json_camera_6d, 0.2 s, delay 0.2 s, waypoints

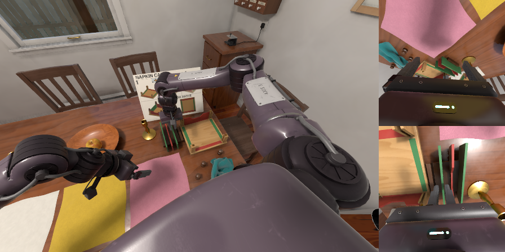R -94 7 720, -1 61 79, -94 26 -21, 15. L -207 152 502, 23 28 93, -83 -44 34, 110. Base. Head -33 52. Camera 674, 0 -61 -79
{"right": {"position": [-0.094, 0.007, 0.720], "rotation": [0.336, 0.745, -0.576, -0.942, 0.262, -0.210], "gripper": 0.015}, "left": {"position": [-0.207, 0.152, 0.502], "rotation": [-0.509, 0.852, -0.127, -0.829, -0.444, 0.340], "gripper": 0.110}, "base": [0.000, 0.000, 0.000], "head": [-0.576, 0.908]}

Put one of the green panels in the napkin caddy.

{"right": {"position": [-0.096, 0.019, 0.733], "rotation": [0.339, 0.744, -0.576, -0.941, 0.267, -0.209], "gripper": 0.015}, "left": {"position": [-0.207, 0.151, 0.503], "rotation": [-0.507, 0.853, -0.124, -0.831, -0.446, 0.332], "gripper": 0.110}, "base": [-0.001, 0.000, 0.000], "head": [-0.575, 0.908]}
